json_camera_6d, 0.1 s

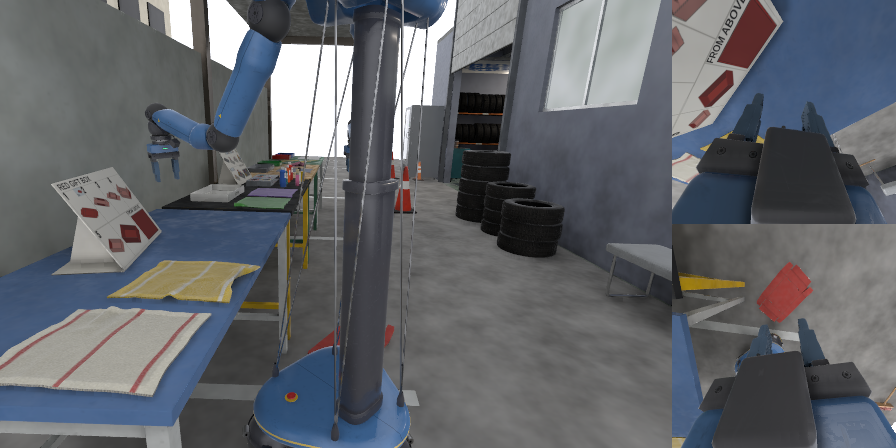R 88 -288 1876, -3 89 45, 95 -12 30, 40. L -624 -174 1324, -1 94 35, 74 -22 64, 56. Base. Camera 1232, 3 -97 -26
{"right": {"position": [0.088, -0.288, 1.876], "rotation": [-0.322, -0.435, 0.841, 0.946, -0.119, 0.301], "gripper": 0.040}, "left": {"position": [-0.624, -0.174, 1.324], "rotation": [-0.674, -0.263, 0.690, 0.739, -0.225, 0.636], "gripper": 0.056}, "base": [0.000, 0.000, 0.000]}

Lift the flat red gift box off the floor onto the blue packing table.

{"right": {"position": [0.088, -0.289, 1.876], "rotation": [-0.322, -0.435, 0.841, 0.946, -0.119, 0.301], "gripper": 0.040}, "left": {"position": [-0.591, -0.159, 1.347], "rotation": [-0.754, -0.250, 0.607, 0.656, -0.305, 0.690], "gripper": 0.056}, "base": [0.000, 0.000, 0.000]}
